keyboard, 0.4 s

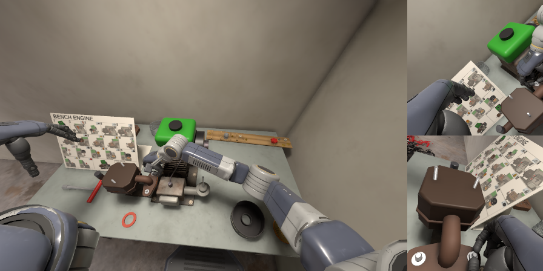R -226 565 291, -13 97 -22, -86 -1 51, 2, tips 18 34 106, 19 57 109, 6 44 71, -10 41 64, -22 40 57. L -409 312 219, 0 100 0, -25 0 -97, 96, tips 15 12 123, 21 -106 124, 4 -106 125, -13 -107 122, -28 -104 102. Base. Head 5 47. Camera 674, 0 73 68, 100 0 0

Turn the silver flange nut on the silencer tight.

R> e9 x2 thumb 0 3 -2 index 0 -2 -2 middle 0 0 -1 ring 0 1 -1 little 1 0 -1
